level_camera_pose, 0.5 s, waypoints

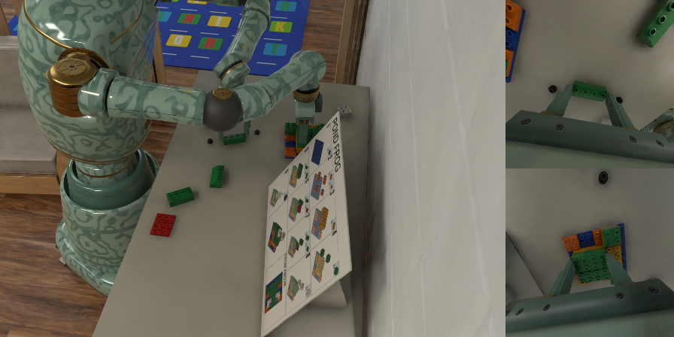R 134 991 1114, 1 100 0, 4 0 100, 57. L -53 1018 1137, 0 100 0, -97 0 -24, 62. Base. Camera 1790, 0 71 70, 100 0 0
R534748528501600500504500600057 L487755534500600500403500476062 B500500500

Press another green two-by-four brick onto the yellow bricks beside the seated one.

R533752528501600500504500600047 L487755534500600499403500475062
